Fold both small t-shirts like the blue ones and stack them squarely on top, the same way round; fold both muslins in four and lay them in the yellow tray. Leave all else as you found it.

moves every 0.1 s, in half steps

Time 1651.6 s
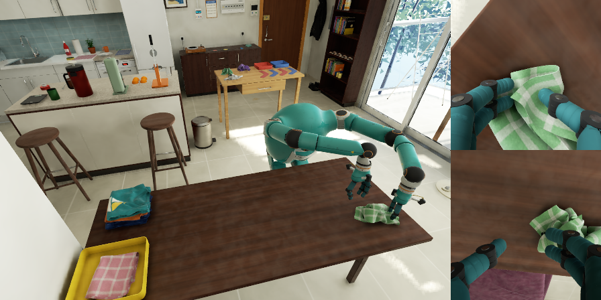C536 R646702441503599487593503537046t500468645i512531647m488531646e577648482 L693731432491599488442485420029t500524645i512478647m488478646e720673511

L497502496516500488500
L495502497514500492500
hold
L502500501
hold
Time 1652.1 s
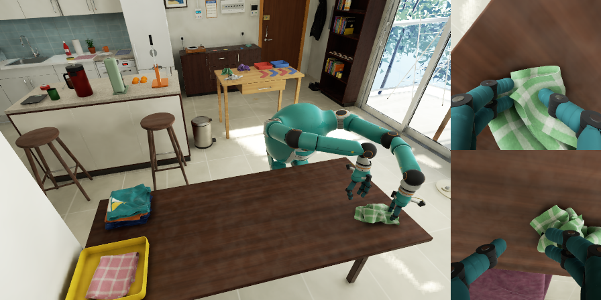C536 R646702441503599487593503537046t500468645i512531647m488531646e577648482 L692731432497600496441495419029t500524645i512478647m488478646e713673507

Lt500496500i500505500m500503501
L501500503t500495500i500506500m500504501
L503500504t500495500m500504500
L504500505t500495500i500505500m500506500
L504500505t500498499i500502499m500502499
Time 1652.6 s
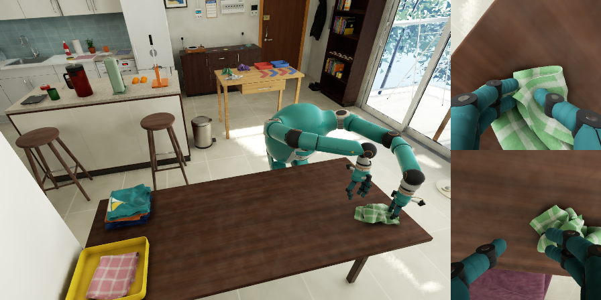C536 R646702441503599487593503537046t500468645i512531647m488531646e577648482 L693731432497600496441495419018t500518645i512484647m488482647e714673507

L503500506t500494498i500506498m500506498
L502500505t500489496i500509497m500509497
Lt500499501i500500501m500502501
L502500501t500500501i500501500m500500501
Lt500497499i500504499m500503499
